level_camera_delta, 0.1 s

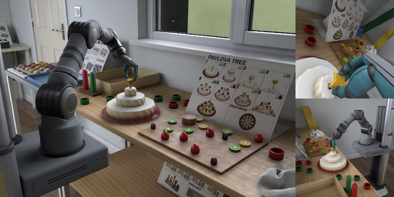R -79 348 1308, 0 100 0, 87 0 -50, 21, tips 12 16 105, 19 48 106, 3 50 107. Base. Camera 515, 0 32 95, 100 1 0

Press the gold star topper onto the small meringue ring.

R500505500500500500485t502519496i498489496m501491496 B500500500
